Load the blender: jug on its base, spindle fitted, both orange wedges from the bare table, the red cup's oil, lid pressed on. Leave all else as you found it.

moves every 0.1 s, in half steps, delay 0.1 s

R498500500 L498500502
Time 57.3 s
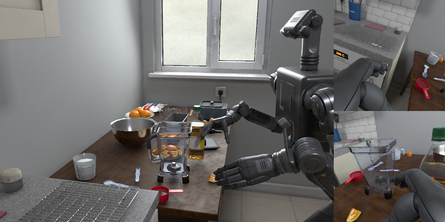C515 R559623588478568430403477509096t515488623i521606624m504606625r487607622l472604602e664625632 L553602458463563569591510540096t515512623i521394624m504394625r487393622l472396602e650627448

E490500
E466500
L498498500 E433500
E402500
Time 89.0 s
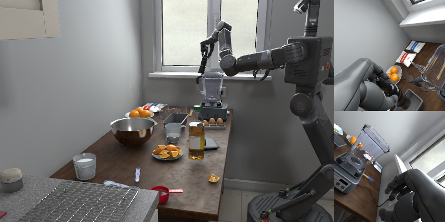C515 R664585795462589525412456520031t515523624i521570626m504570625r487571621l473572609e777579767 L566539758488599506580513441011t514471624i515433625m506455564r490457557l478459552e590540681

L537480583512466486500e538426565
L543488586510468486500e553434570
L547498583510472486500e558438563
L544504576508474488500e560436553
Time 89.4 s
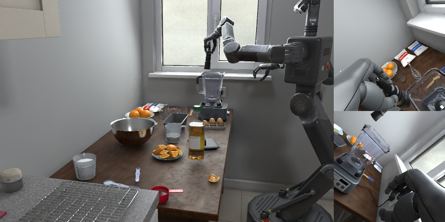C515 R664585795462589525412456520031t515523624i521570626m504570625r487571621l473572609e776579767 L575535778498599511593506463011t514471624i515434625m506455564r490457557l478459552e601525695

L534506555507480493500e555454545
L525502538505486495500e546466533
L511502516
L502496502502498500500
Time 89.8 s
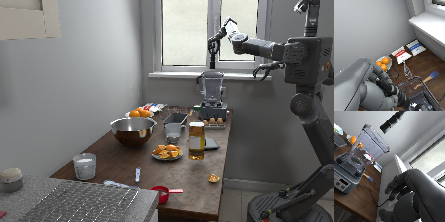C515 R664585795462589525412456520031t515523624i521570626m504570625r487571621l473572609e776579767 L582537790501599515597502476011t514471624i515434625m506455564r490457557l478459552e610517701

hold
hold
hold
Lt502492498
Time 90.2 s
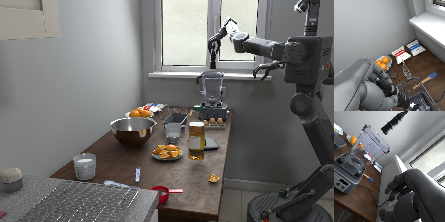C515 R664585795462589525412456520031t515523624i521570626m504570625r487571621l473572609e776579767 L581537790501599515597502477011t514471624i515434625m506455564r490457557l478459552e610517701

hold
L503496493
hold
hold
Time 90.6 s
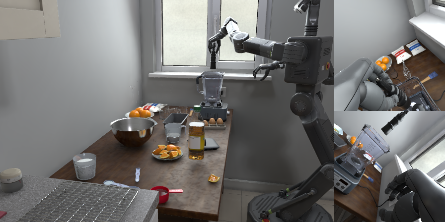C515 R664585795462589525412456520031t515523624i521570626m504570625r487571621l473572609e776579767 L582537790501599515597502477011t515471624i515433625m506455564r490457557l478459552e609518701

hold
hold
L502518498e495506497
L500540498e488516492
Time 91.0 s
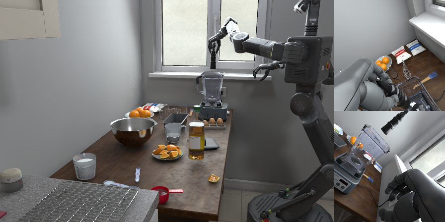C515 R664585795462589525412456520031t515523624i521570626m504570625r487571621l473572609e776579767 L582538790501599516597502477011t515471624i515433625m506455564r490457557l478459552e609518701

L500562498500500498500e484520489
L500572498e481518487
L500578498e484520489
L500580498e486520490
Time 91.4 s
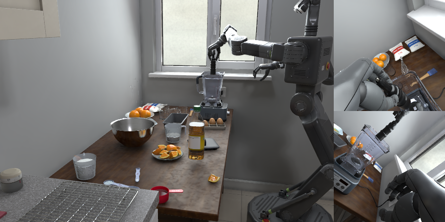C515 R664585795462589525412456520031t515523624i521570626m504570625r487571621l473572609e776579767 L582554790502599515597502477011t515471624i515433625m506455564r490457557l478459552e605522698

Re502502502 L500576498e493516493
L502562498e496514499
Re500504502 L501564496e498528498
L502554498e500530502
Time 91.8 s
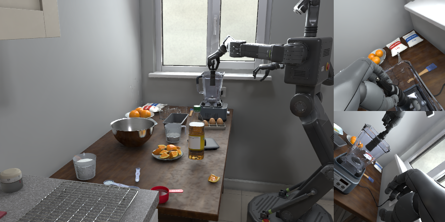C515 R664585795462589525412456521031t515523624i521570626m504570625r487571621l473572609e776579767 L582570790502599515597501477011t515471624i515433625m506455564r490457557l478459552e603527697

L500558498e503532504
L499562496e502532502
L501552496
L501538496
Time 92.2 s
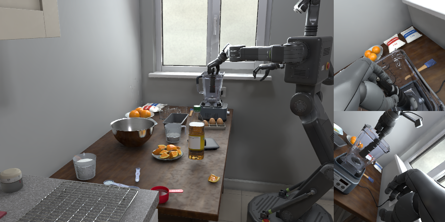C515 R664585795462589525412457520031t515523624i521570626m504570625r487571621l473572609e776579767 L582581790502599515597501477011t515471624i515433625m506455564r490457557l478459552e603532697

L501518496
L499504496
hold
hold
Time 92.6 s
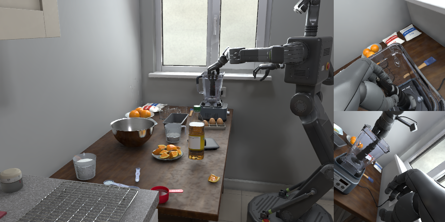C515 R664585795462589525412456520031t515523624i521570626m504570625r487571621l473572609e776579767 L582585790502599515597501477011t515471624i515433625m506455564r490457557l478459552e603536697

L502496498
hold
L502498498
L500502498
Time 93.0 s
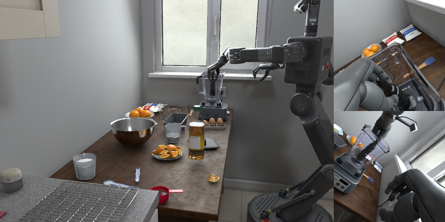C515 R664585795462589525412456520031t515523624i521570626m504570625r487571621l473572609e776579767 L582585790502599515597501477011t515471624i515433625m506455564r490457557l478459552e603536697

L500506498
L499508496
L501508496t500492498
L501508496
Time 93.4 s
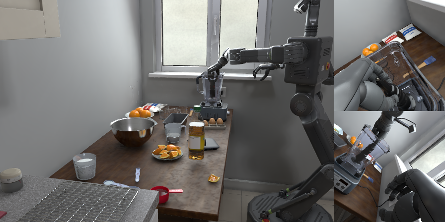C515 R664585795462589525412456520031t515523624i521570626m504570625r487571621l473572609e776579767 L582588790502599515597501477011t515471624i515433625m506455564r490457557l478459552e604537697

L502506498
L500506498
L500508498
L499510496
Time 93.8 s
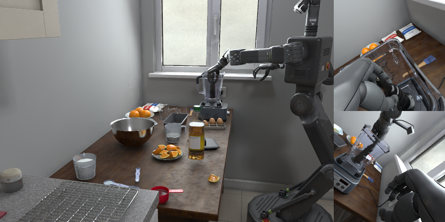C515 R664585795462589525412456520031t515523624i521570626m504570625r487571621l473572609e776579767 L582590790502599515597501477011t515471624i515433625m506455564r490457557l478459552e604538697

L501508496
L501496496
hold
L498498498
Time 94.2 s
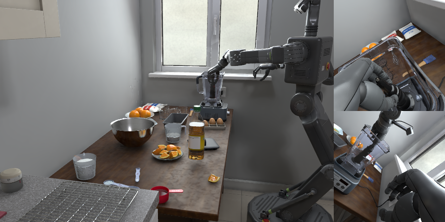C515 R664585795462589525412456520031t515523624i521570626m504570625r487571621l473572609e776579767 L582590790502599515597501477011t515470624i515433625m506455564r490457557l478459552e604538697

hold
hold
hold
Lt500494499i501507498
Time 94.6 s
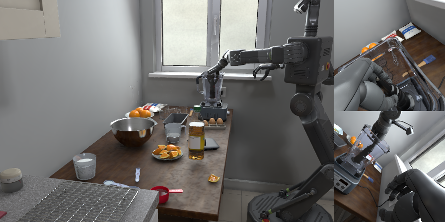C515 R664585795462589525412456520031t515523624i521570626m504570625r487571621l473572609e776579767 L582590790502599515597501477011t515470624i515433625m506455564r490457557l478459552e604538697

Lt500498500i500502500
Lt500501500i500499500
Li500498500
Lt500502500i500498500
Lt500502500i500498500
Lt500507500i500495500m500500501r500500501l500500501
Li500496500m500501505r500500503l500500503
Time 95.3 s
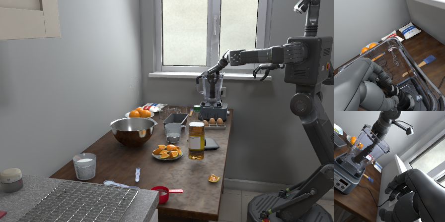C515 R664585795462589525412456520031t515523624i521570626m504570625r487571621l473572609e776579767 L582590790502599515597501477016t514473624i515430625m506455564r490457557l478459552e604538697

Lm500501507r500502506l501502505
Lm500501507r500501504
Lm500500505l500500503
Lt501501500m500500503r500502503l500500502
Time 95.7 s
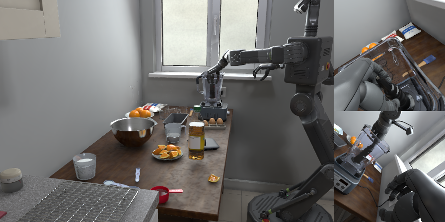C515 R664585795462589525412456520031t515523624i521570626m504570625r487571621l473572609e776579767 L582590790502599515597501477022t514479624i515427625m506457571r490458562l479460557e604538697

L502496498m500500502r500502504l500501502
Lr500501503l501501502
L502494498
L499480494500498500500
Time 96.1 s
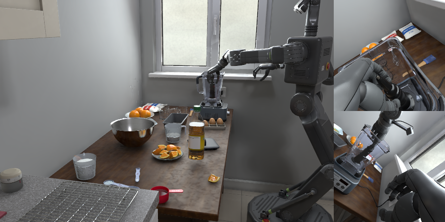C515 R664585795462589525412456520031t515523624i521570626m504570625r487571621l473572609e776579767 L582590790502599515597501477023t515480624i515427625m506457574r490460566l479461559e604538697

L499464492
L499452492
L501446494
L501436496
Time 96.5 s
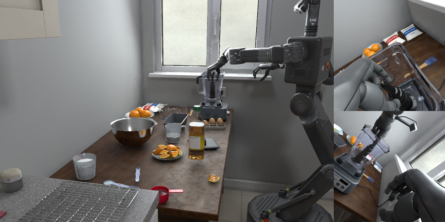C515 R664585795462589525412456520031t515523624i521570626m504570625r487571621l473572609e776579767 L582583790502599515597502478023t515480624i515427625m506457574r490460566l479461559e603534696

L499426496
L499420496
L501424496e505454505
L502436498
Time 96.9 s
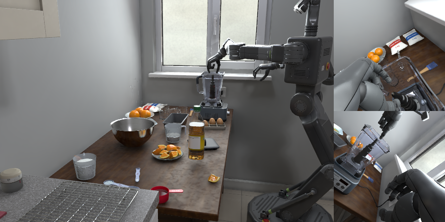C515 R664585795462589525412456520031t515523624i521570626m504570625r487571621l473572609e776579767 L582567789502599515597501478023t515480624i515427625m506457574r490460566l479461559e603526696

L500454498
L499476496
hold
L499498496
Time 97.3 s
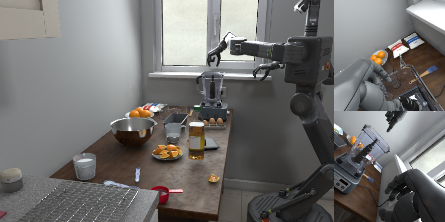C515 R664585795462589525412456520031t515523624i521570626m504570625r487571621l473572609e776579767 L582559789502599515597501478023t515480624i515427625m506457574r490460566l479461559e603522697

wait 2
L502498498
Lt500501500i500498500m500500501
Lt500507501i501491501m499499510
Lt500518502i501480502m498489532
Lt500526500i506477500m499460547
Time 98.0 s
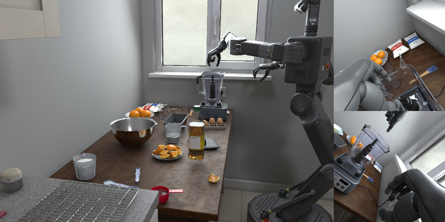C515 R664585795462589525412456520031t515523624i521570626m504570625r487571621l473572609e776579767 L582559789502599515597501478030t515484625i516420626m506457581r490460566l479461559e603522697

Lt500525497i506479497m500447539
Li507488497m502450517
Lt500507498m502473502
Lm501487499
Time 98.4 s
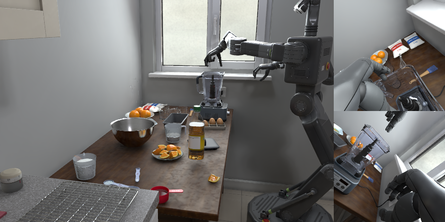C515 R664585795462589525412456520031t515523624i521570626m504570625r487571621l473572609e776579767 L582559789502599515597501478096t515511623i523397625m506401626r490460566l479461559e603522697

hold
Lm500498500
hold
Le503520504
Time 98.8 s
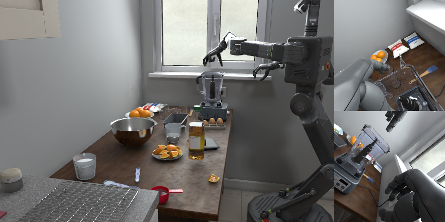C515 R664585795462589525412456520031t515523624i521570626m504570625r487571621l473572609e776579767 L582559789502599515597501478096t515512623i524394624m506394625r490460566l479461559e603522697

Le506538509
Re500504502 Le510542510
Le515544514
Le516538511
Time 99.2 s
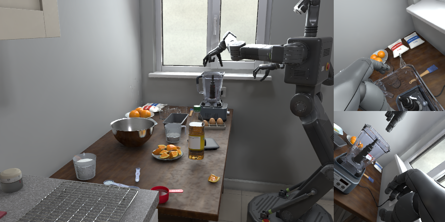C515 R664585795462589525412456520031t515523624i521570626m504570625r487571621l473572609e776579767 L582559789502599515597501478096t515512623i524394624m506394625r490460566l479461559e605531699

Le519538513
Le519532513
L502496498e523530514
Le523526514
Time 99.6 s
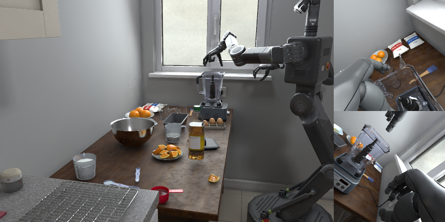C515 R664585795462589525412456520031t515523624i521570626m504570625r487571621l473572609e776579767 L582559789502599515597501478096t515512623i524394624m506394625r490460566l479461559e609538701

hold
L499498496
hold
hold
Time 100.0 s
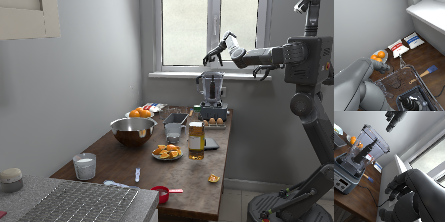C515 R664585795462589525412456520031t515523624i521570626m504570625r487571621l473572609e776579767 L582559789502599515597501478096t515512623i524394624m506394625r490460566l479461559e610540702

hold
L498494476500502502500t500491501i500504501m500505500
L495490450501506504500t500485501i500510501m500510500e458528459
L492488420503510508500t500485501i500512501m500512500e442546437
L491486400504512510500t500487500i500512500m500512500
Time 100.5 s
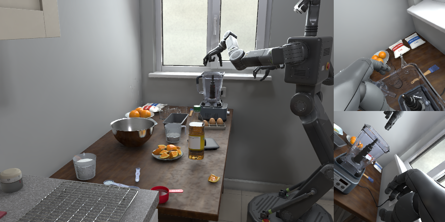C515 R664585795462589525412456520031t515523624i521570626m504570625r487571621l473572609e776579767 L581558783500599516597504475084t515501624i524402626m506401625r490460566l479461559e602546694

L489484390504514510500t500494500i500511500m500512500
L489484388502514510500t500493500i500510500m500511500
L491484388502514510500t500493500i499500500m500501500
L491484388502514510500t500497500i500501500m500501500
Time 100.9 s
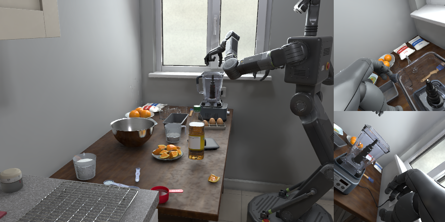C515 R664585795462589525412456520031t515523624i521570626m504570625r487571621l473572609e776579767 L578555760494598519593513466060t515491624i524416626m506416625r490460566l479461559e591556675

L489484388502514510500m500501500e463520403
L488484386502514510500t500496500i500504500m500505500r500500499l500500499e466516396
L488484384502516510500t500501500m500503500r500500501l500500501
L488482384502516510500t500497500i500501500r500499500l500501500
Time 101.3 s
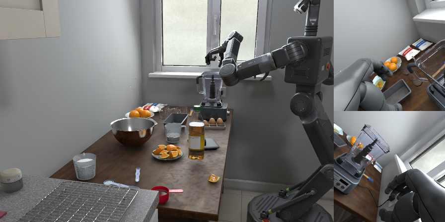C515 R664585795462589525412456520031t515523624i521570626m504570625r487571621l473572609e776579767 L576552737488597522588521457055t515487624i524417626m506417625r490460565l479461559e585560653

L488482386504514510500t500502500i500501500r500500501l500500501
L489484388504514510500
L486484387502514512500
L487484389502514512500
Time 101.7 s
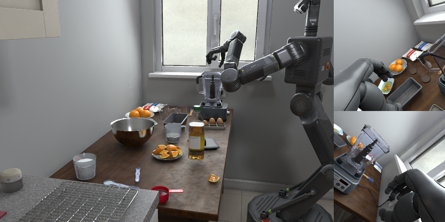C515 R664585795462589525412456520031t515523624i521570626m504570625r487571621l473572609e776579767 L573549712483595526580529448055t515488624i524418626m506418625r490460566l479461560e584562627

L487486389504514510500
L487486391504514510500
L491486404501512508500
L492486418501510508500
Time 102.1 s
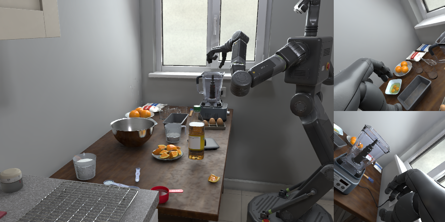C515 R664585795462589525412456520031t515523624i521570626m504570625r487571621l473572609e776579767 L571546689478593530572537441055t515488624i524418626m506418625r490460566l479461560e594558595

L491488426501510508500e559530443
L490490417501510508500e560576482
L488494407501510508500e561588500
L486498395501510508500
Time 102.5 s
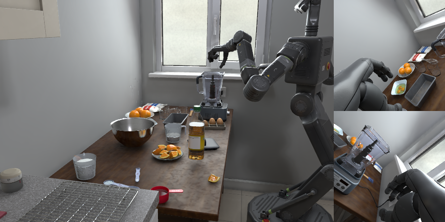C515 R664585795462589525412456520031t515523624i521570626m504570625r487571621l473572609e776579767 L569543671475591534564542436055t515488624i524418626m506418625r490460566l479461560e607570588

L485502389501508508500
L486508387501506508500
L487514389501504506500
L487520391501502504500
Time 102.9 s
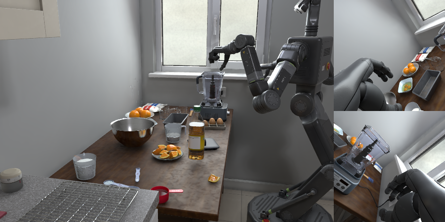C515 R664585795462589525412456520031t515523624i521570626m504570625r487571621l473572609e776579767 L567544647470588537557547433055t515488624i524418626m506418625r490460566l479461560e619583589

L485526393498502502500
L486532395498500502500
L486538399500496500500
L489546400498494500500e537516493
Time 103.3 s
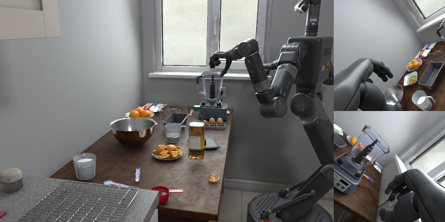C515 R664585795462589525412456520031t515523624i521570626m504570625r487571621l473572609e776579767 L564549624468587538555550433055t515488624i524418626m506418625r490460566l479461560e626588589

L489552404498492498500e541512489
L490558408498490498500e548508484
L489560413497488496500e551504481
L490566417495486497500e545508488
